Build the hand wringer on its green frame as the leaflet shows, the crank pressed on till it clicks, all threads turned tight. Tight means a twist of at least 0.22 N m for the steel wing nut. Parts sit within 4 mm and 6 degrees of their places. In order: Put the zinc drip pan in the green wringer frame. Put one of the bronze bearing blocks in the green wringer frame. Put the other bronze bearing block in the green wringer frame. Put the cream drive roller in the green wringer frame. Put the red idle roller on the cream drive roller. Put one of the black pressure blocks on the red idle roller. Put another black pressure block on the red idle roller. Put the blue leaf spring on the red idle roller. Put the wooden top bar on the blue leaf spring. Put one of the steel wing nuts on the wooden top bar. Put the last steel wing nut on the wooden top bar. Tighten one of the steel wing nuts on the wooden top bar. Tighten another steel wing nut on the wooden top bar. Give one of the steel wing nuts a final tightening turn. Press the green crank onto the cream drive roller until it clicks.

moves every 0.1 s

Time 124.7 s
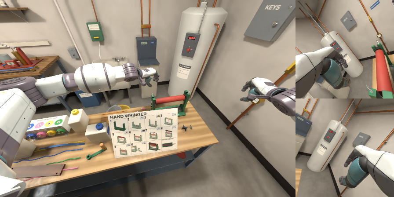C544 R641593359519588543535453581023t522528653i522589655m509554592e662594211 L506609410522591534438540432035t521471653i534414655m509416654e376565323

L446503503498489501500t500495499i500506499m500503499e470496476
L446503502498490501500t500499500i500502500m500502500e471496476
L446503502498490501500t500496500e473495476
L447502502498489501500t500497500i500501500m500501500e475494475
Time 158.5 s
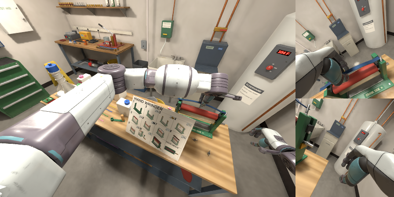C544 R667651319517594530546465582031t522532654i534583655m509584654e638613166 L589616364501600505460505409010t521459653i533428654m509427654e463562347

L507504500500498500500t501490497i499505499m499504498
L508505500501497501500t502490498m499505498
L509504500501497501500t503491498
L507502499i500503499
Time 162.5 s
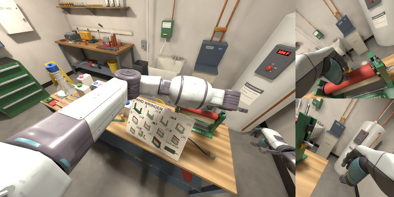C544 R667651319517594530546465582031t522532654i534583655m509584654e638613166 L596628364493599516473513405009t521457653i534427655m509427654e479566343

L501500499
L502501499t500501500i500499500m500498500e501509498
Lt500505500i500495500m500495500
Lt500508500i500492500m500492500
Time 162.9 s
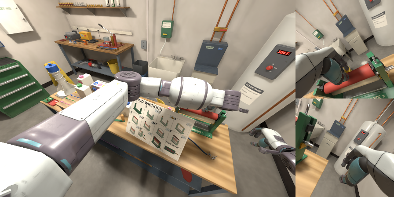C544 R667651319517594530546466582031t522532654i534583655m509584654e638613166 L597628364493599515473513405012t521458653i534426655m509425654e479568343

hold
hold
hold
L500499500
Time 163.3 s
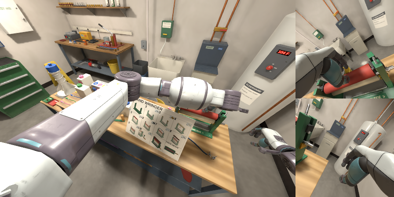C544 R667651319517594530546465582031t522532654i534583655m509584654e638613166 L597628364493599516473513405025t521465653i534419655m509419655e479568343

L501491499
L501482498
L501475497
L501473496
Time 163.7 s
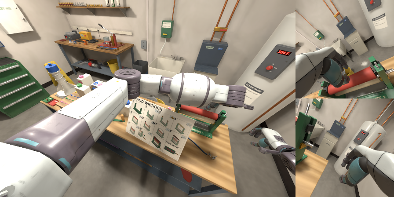C544 R667651319517594530546465582031t522532654i534583655m509584654e638613166 L597620363494599516473514405025t521465653i534419655m509419655e479566343

L501476497e502486502
L501482498e502488502
L501490499e501493501
hold
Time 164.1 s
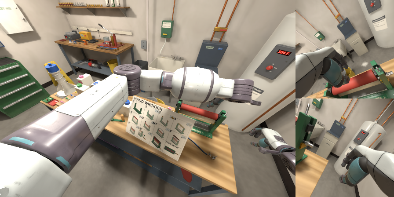C544 R667651319517594530546465582031t522532654i534583655m509584654e638613166 L598613362494599516473513405025t521465653i534419655m509419655e480561344

L500500500
hold
Ri500501500
Rt518508500i501513501m500506502
Rt549529490i503543498m501529505
Rt562553472i503571482m500568497
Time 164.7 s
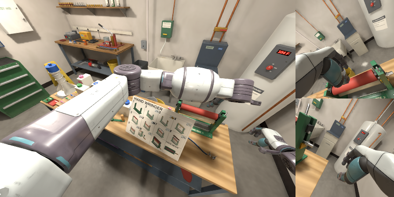C544 R667651319517594530546465582036t543541653i535600656m509593657e638613166 L598613362493599516473513405025t521465653i534419655m509419655e480561344

Rt544569453i502574467m498583481
Rt504571446i500543475m497565474
Ri500518486
Rt488519485i500507493m499513489
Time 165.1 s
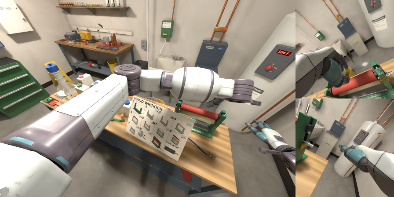C544 R667651319517594530546465582032t581623594i537670627m507679636e638613166 L598613362493599516473513405025t521465653i534419655m509419655e480561344

Rt495501501i501500500m499497502
Rt496490513i502488510m499440523
Rt486482520i503472521m500381498
Rt475476520i503475518m501384448
